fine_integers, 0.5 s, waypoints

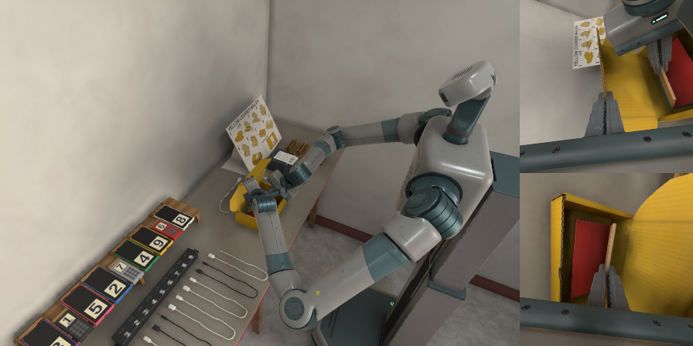R 650 -9 100, 61 -4 -79, 79 -5 61, 5. L 692 64 235, 61 -71 -37, -50 3 -87, 2. Base. Camera 253 928 1096, 31 -70 -64, -91 -42 2
65009,-940,10042,18896,17815,6094,475,69209,6396,23548,-12553,21037,-16420,201,0,0,0

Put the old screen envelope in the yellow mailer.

65239,-1154,9311,18885,17829,6120,0,69221,6528,23439,-12605,21066,-16364,0,-14,-1,1
